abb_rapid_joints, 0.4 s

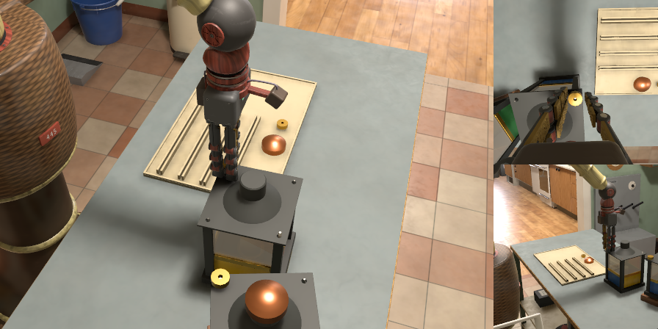R joints -1 24 28 84 0 43 169, 650 7 196, 1 0 -100, -21 98 0, 35. Torso joints 326. Base. Camera 977 -569 881, -31 62 -72, 88 47 2
MoveAbsJ [-0.6,24.2,27.9,84.0,0.0,43.0,168.7], vmax, fine, tool0;
g_MoveTo 35.4;
Set_torso [325.9];
Set_base [0.0,0.0,0.0];

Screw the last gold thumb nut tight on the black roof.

MoveAbsJ [-0.8,21.3,26.2,84.5,-0.1,47.1,162.7], vmax, fine, tool0;
g_MoveTo 35.8;
Set_base [0.3,0.0,0.0];
